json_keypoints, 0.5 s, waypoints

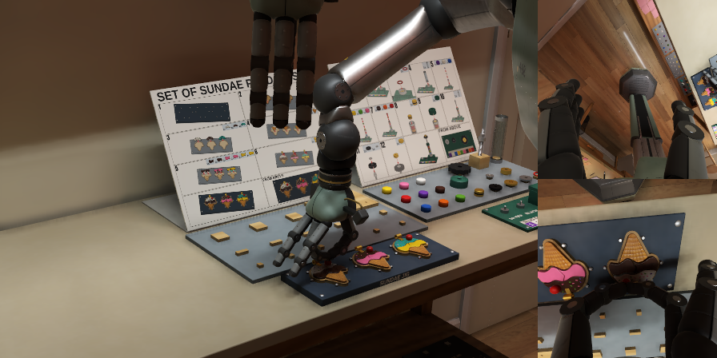R 362 -379 38, 2 3 -100, 78 62 3, 0, tips 0 -10 129, 23 97 134, 0 5 131, -23 98 133. L 449 185 507, 0 0 -100, 0 -100 0, 126, tips 0 76 145, 23 -74 147, 0 -74 147, -23 -74 147. Base. Camera 434 1120 765, 3 -93 -36, -100 -4 4
{"right": {"points": [359.0, -382.6, 157.6, 353.7, -385.6, 37.3, 369.4, -373.2, 38.0], "thumb": [0.0, -9.7, 129.0], "index": [23.0, 97.0, 133.9], "middle": [0.0, 4.9, 131.1], "ring": [-23.0, 98.3, 132.7]}, "left": {"points": [448.9, 185.0, 627.3, 448.7, 112.2, 507.1, 448.5, 258.3, 507.4], "thumb": [0.0, 75.7, 144.9], "index": [23.0, -74.0, 146.6], "middle": [0.0, -74.0, 146.6], "ring": [-23.0, -74.0, 146.6]}, "base": [0.0, 0.0, 0.000]}

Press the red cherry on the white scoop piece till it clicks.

{"right": {"points": [359.0, -382.8, 139.7, 353.8, -385.9, 19.5, 369.6, -373.4, 20.2], "thumb": [0.0, -9.3, 128.4], "middle": [0.0, 2.8, 130.2], "ring": [-23.0, 97.1, 133.3]}, "left": {"points": [448.8, 186.1, 627.2, 448.5, 113.1, 507.2, 448.3, 259.2, 507.3]}, "base": [0.0, 0.1, 0.000]}
